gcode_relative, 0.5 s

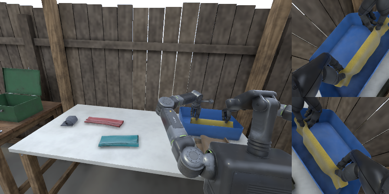R 633 -148 120, -17 0 -99, 92 36 -15, 1, tips 18 35 125, 21 53 126, 7 50 127, -12 47 122, -28 49 109. L 633 68 119, -16 0 -99, -92 36 15, 3, tips 16 -35 125, 20 -54 126, 5 -52 126, -12 -47 122, -28 -49 109. Base. Camera -367 363 641, 93 12 -35, 14 -99 4

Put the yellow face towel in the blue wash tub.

T1 G91 G1 X0.2 Y0.1 Z-48.9 A0.0 B3.3 C-0.1 S0.0
T2 G91 G1 X0.3 Y0.3 Z-48.8 A0.1 B3.6 C0.0 S0.0
